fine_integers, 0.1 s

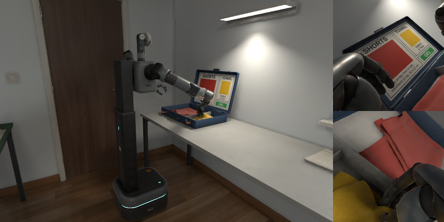R 576 -163 50, -1 -15 -99, -2 99 -15, 10, tips 16 34 124, 25 60 125, 6 60 125, -14 60 121. L 439 310 215, 51 -40 -76, -60 47 -65, 40, tips 16 -18 124, 26 -75 125, 6 -75 125, -15 -76 121. Base. Camera -612 -1503 561, 50 83 -26, 86 -51 0
57633,-16284,4956,324,-31252,2410,974,1642,3373,12359,2468,6003,12460,560,5991,12452,-1371,5969,12078,43875,30967,21517,-11857,24233,-8967,4048,1632,-1822,12355,2611,-7517,12450,560,-7523,12476,-1514,-7550,12119,0,0,0

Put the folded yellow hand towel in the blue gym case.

57661,-16039,5098,319,-31327,1986,2162,1743,2639,12357,2553,6857,12392,560,6825,12352,-1470,6652,12086,43873,30974,21517,-11856,24233,-8966,4052,1640,-1877,12357,2593,-7524,12447,560,-7480,12471,-1495,-7495,12117,0,-2,4
